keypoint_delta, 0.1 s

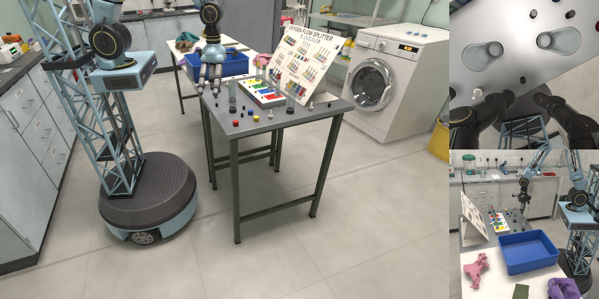R -59 389 998, -2 100 -6, -23 -6 -97, 24, tips 0 -25 176, 30 122 159, 0 23 178, -30 124 157. Base. Camera 1290, -3 60 80, 100 5 0

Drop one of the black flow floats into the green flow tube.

R497533498500500493500500503t500500500i500502498m500500500r500499501 B500500500
